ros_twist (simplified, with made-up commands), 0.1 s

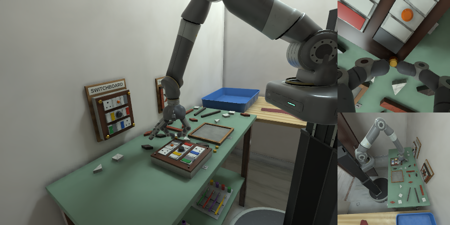R 524 -202 877, 0 0 -100, 99 -11 0, 10, tips 0 -19 159, 30 124 157, 0 15 161, -30 124 157. Base. Camera 532 602 1291, 2 -94 -33, -100 0 -8

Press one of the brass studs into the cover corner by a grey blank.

twist: {linear: {x: 0.000, y: 0.000, z: -0.021}, angular: {x: 0.00, y: 0.00, z: 0.00}}
gripper: {position: 0.003}
thumb: {thumb_x: 0.000, thumb_y: 0.016, thumb_z: -0.004}
index: {index_x: 0.000, index_y: 0.000, index_z: 0.000}
middle: {middle_x: 0.000, middle_y: -0.029, middle_z: -0.005}
ring: {ring_x: 0.000, ring_y: 0.000, ring_z: 0.000}
cmd_vel: {linear: {x: 0.000, y: 0.000}, angular: {z: 0.00}}
